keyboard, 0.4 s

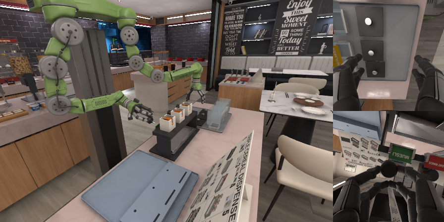R -105 354 757, 81 30 -51, 45 25 86, 30, tips 19 -22 146, 18 24 146, -18 4 140, -18 -5 140. L 224 410 1169, 0 100 0, -85 0 53, 118, tips 18 66 147, 18 -67 147, -18 -67 147, -18 67 147. Base. Camera 559, -1 39 92, 100 3 0

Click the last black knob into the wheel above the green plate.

R> d8 f6 w27 k7 l12 x14
